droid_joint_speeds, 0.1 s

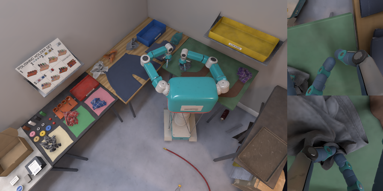R joints 85 13 -62 72 77 -98 -39, 476 30 830, 0 -1 -100, -38 92 -1, 0, tips 0 -8 123, 84 0 117, 0 6 121, -85 0 117. L joints 93 55 -76 96 -81 89 144, 493 199 895, 0 1 -100, 11 99 1, 3, tips 0 8 123, 96 0 109, 0 -8 123, -96 0 109. Torso joints 329. Base. Camera -681 310 2350, 45 9 -89, 4 -100 -8

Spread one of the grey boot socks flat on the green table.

[0.00, 0.00, 0.00, 0.00, 0.00, 0.00, 0.00, 0.88, 0.000, -0.010, 0.002, 0.012, 0.000, -0.010, 0.000, 0.000, 0.000, -0.007, 0.000, -0.009, 0.00, 0.00, 0.00, 0.00, 0.00, 0.00, 0.00, 0.97, 0.000, 0.000, 0.000, 0.000, 0.000, 0.000, 0.000, 0.000, 0.000, 0.000, 0.000, 0.000, 0.000, 0.000, 0.000, 0.00]
